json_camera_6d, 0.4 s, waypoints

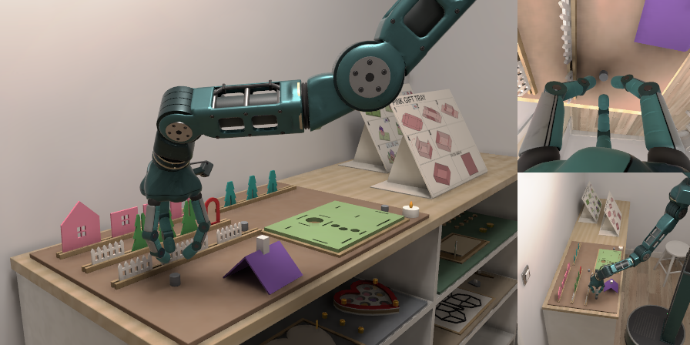R -140 128 853, 1 97 23, 46 20 -87, 28, tips 0 -23 153, 19 11 153, -19 11 153. Base. Camera 1193, -1 -97 -23
{"arm": {"position": [-0.140, 0.128, 0.853], "rotation": [0.889, -0.115, 0.444, 0.459, 0.203, -0.865], "gripper": 0.028, "thumb": [0.000, -0.023, 0.153], "index": [0.019, 0.011, 0.153], "middle": [-0.019, 0.011, 0.153]}, "base": [0.000, 0.000, 0.000]}

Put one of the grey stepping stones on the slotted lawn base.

{"arm": {"position": [-0.140, 0.159, 0.861], "rotation": [0.882, -0.114, 0.458, 0.472, 0.204, -0.858], "gripper": 0.028, "thumb": [0.000, -0.023, 0.153], "index": [0.020, 0.011, 0.153], "middle": [-0.020, 0.011, 0.153]}, "base": [0.000, 0.000, 0.000]}
